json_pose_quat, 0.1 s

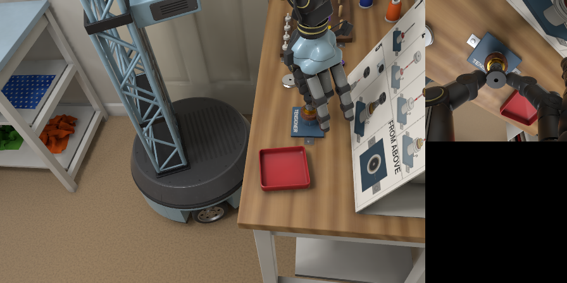R 340 -566 104, 0 -1 -100, 23 -97 1, 26, tips 0 -26 175, 30 99 175, 0 24 178, -30 95 176. Camera 74 -1185 767, 1 65 -76, 96 -22 -17
{"arm": {"position": [0.340, -0.566, 0.104], "rotation": [0.003, 0.993, 0.115, 0.000], "gripper": 0.026, "thumb": [0.000, -0.026, 0.175], "index": [0.030, 0.099, 0.175], "middle": [0.000, 0.024, 0.178], "ring": [-0.030, 0.095, 0.176]}}

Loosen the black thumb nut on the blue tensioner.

{"arm": {"position": [0.340, -0.565, 0.103], "rotation": [0.001, 0.942, 0.335, 0.004], "gripper": 0.012, "thumb": [0.000, -0.019, 0.173], "middle": [0.000, 0.009, 0.173], "ring": [-0.030, 0.094, 0.176]}}
